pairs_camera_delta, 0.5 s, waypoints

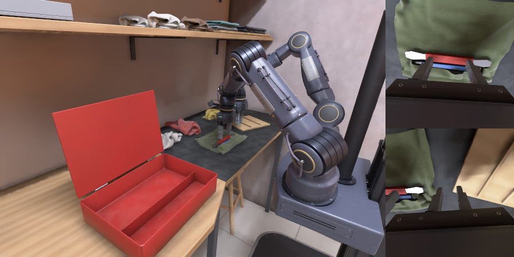R 255 -35 1204, 5 94 32, 61 -29 74, 28. L 158 29 1080, -2 93 38, 61 -29 74, 70. Base. Camera 471, 2 -93 -38

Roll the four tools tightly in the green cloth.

R: position x=+0 y=+0 z=+0 | L: position x=-1 y=+11 z=+4 rotation rx=+0.0 ry=+0.0 rz=+0.1 | base forward=+0 left=+0 turn_left=+0.0
